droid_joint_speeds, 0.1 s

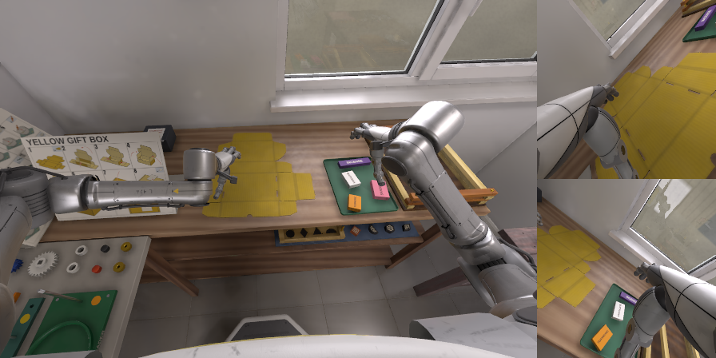R joints 18 43 -11 137 32 -102 41, 538 -315 247, 0 0 -100, 100 0 0, 104, tips 6 -39 115, 25 142 112, 7 143 112, -12 143 108. L joints 56 47 -84 113 20 -63 78, 621 98 106, 7 4 -100, -95 31 -5, 104, tips 6 39 115, 25 -143 111, 7 -143 112, -11 -144 108. Torso joints 809. Base. Camera 132 -7 701, 62 -5 -78, -8 -100 0

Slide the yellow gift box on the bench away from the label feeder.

[-0.03, 0.00, -0.01, -0.01, -0.02, 0.03, -0.01, 0.00, 0.000, 0.000, 0.000, 0.000, 0.000, 0.000, 0.000, 0.000, 0.000, 0.000, 0.000, 0.000, 0.49, 0.46, -0.60, -0.29, 0.37, 0.54, 0.49, 0.00, 0.000, 0.000, 0.000, 0.000, 0.000, 0.000, 0.000, 0.000, 0.000, 0.000, 0.000, 0.000, 0.011, 0.000, 0.000, 0.00]
